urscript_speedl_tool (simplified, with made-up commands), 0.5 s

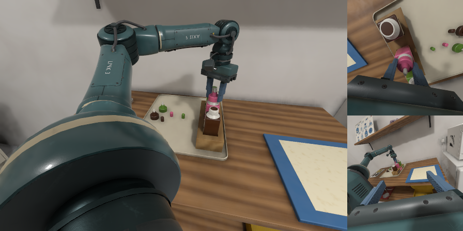R 404 139 -188, -12 7 99, 99 7 12, 110. L 150 256 512, 0 100 1, -66 -1 75, 39. Base. Head 61 34. Camera 404, 0 56 83, 100 0 0

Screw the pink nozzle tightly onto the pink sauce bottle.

right: speedl(in_tool([0.000, 0.000, 0.000, 0.00, 0.00, 0.00]), a=5)
right: rq_move(0)
left: speedl(in_tool([0.000, 0.000, 0.001, 0.00, 0.00, 0.01]), a=5)
left: rq_move(141)
set_base([0.000, 0.000, 0.000])
set_head([0.00, 0.00])
